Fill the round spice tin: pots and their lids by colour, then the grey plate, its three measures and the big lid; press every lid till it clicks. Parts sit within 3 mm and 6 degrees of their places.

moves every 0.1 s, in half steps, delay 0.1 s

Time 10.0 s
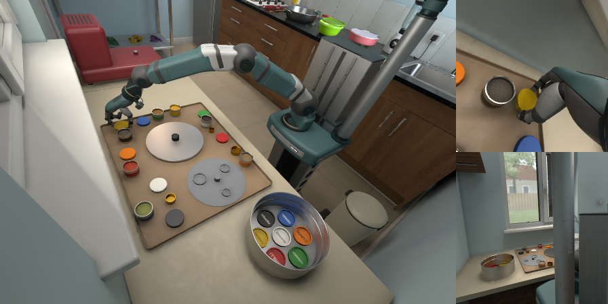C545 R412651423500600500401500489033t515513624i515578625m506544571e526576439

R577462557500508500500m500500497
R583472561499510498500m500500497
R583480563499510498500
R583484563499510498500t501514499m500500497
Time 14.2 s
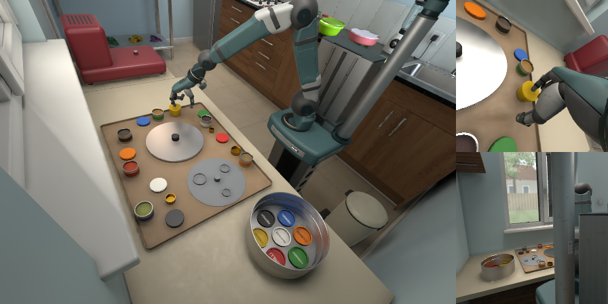C545 R469646457507600503400507506040t515508624i514583624m506544574e565541450

R505532502i501504502
R505508502i502505502
R503484503
R491476504502498493500i502504501
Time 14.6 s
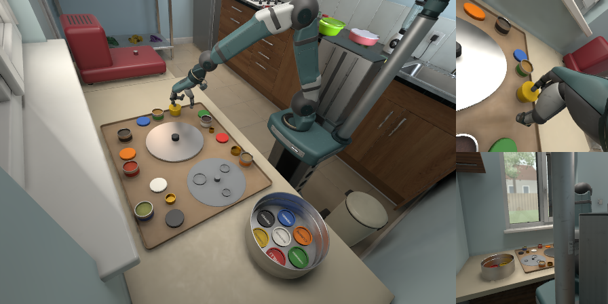C545 R469645457506600503400506506041t515508624i514584625m506544574e566540450

R477476502503496501500i500501500
R460488502506492511500i499499499
R449502502506492515500i499498499
R464516501504494511500
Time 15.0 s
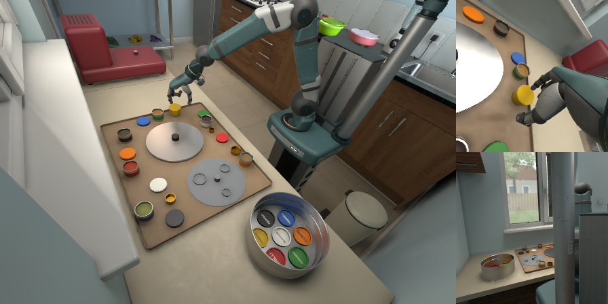C545 R465642457505600505400505503042t515508624i515587626m506544574e565541450

R485528499
R497534499
R500534500
R500524500
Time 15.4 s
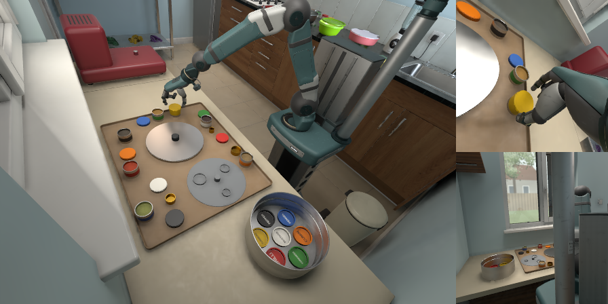C545 R460646457500600507400500500042t515508624i515586625m506544574e560543450

hold
hold
hold
Rt500505500i500495500
R500498500
